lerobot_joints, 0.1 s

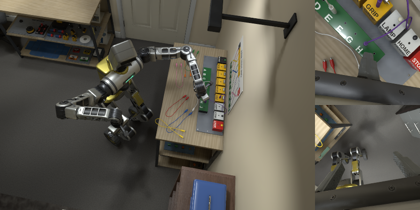R joints -7 126 31 108 -50 97 -148, 339 -318 335, 0 0 -100, 0 -100 0, 110. L joints 97 45 -99 84 -105 91 103, 545 319 133, 16 32 -94, 90 -44 0, 0. Torso joints 325. Base. Camera 836 -627 1634, -30 39 -87, 77 64 3
{"right_j1.pos": -7.4, "right_j2.pos": 125.8, "right_j3.pos": 31.0, "right_j4.pos": 107.5, "right_j5.pos": -49.5, "right_j6.pos": 96.6, "right_j7.pos": -147.7, "right_grip.pos": 100, "left_j1.pos": 97.1, "left_j2.pos": 44.5, "left_j3.pos": -99.1, "left_j4.pos": 83.7, "left_j5.pos": -104.8, "left_j6.pos": 90.8, "left_j7.pos": 102.8, "left_grip.pos": 0, "t1.pos": 325.2, "forward.pos": 0.0, "left.pos": 0.0, "turn_left.pos": 0.0}

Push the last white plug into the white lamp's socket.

{"right_j1.pos": -7.4, "right_j2.pos": 125.8, "right_j3.pos": 31.0, "right_j4.pos": 107.5, "right_j5.pos": -49.5, "right_j6.pos": 96.6, "right_j7.pos": -147.7, "right_grip.pos": 100, "left_j1.pos": 97.1, "left_j2.pos": 44.3, "left_j3.pos": -98.9, "left_j4.pos": 83.2, "left_j5.pos": -104.1, "left_j6.pos": 91.2, "left_j7.pos": 102.8, "left_grip.pos": 24, "t1.pos": 325.2, "forward.pos": 0.0, "left.pos": 0.0, "turn_left.pos": 0.0}
